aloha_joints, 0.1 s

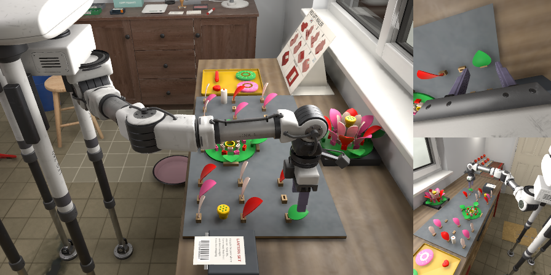R joints 58 96 -89 60 95 -93 3, 825 -303 96, 2 0 -100, 0 -100 0, 59. Torso joints 532. Base. Camera 628 -945 733, -4 82 -57, 100 3 -3
[1.006, 1.680, -1.558, 1.046, 1.656, -1.620, 0.045, 0.53, 0.532, 0.000, 0.000, 0.000]

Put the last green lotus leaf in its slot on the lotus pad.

[0.998, 1.658, -1.566, 1.039, 1.643, -1.611, 0.035, 0.53, 0.532, 0.000, 0.000, 0.000]
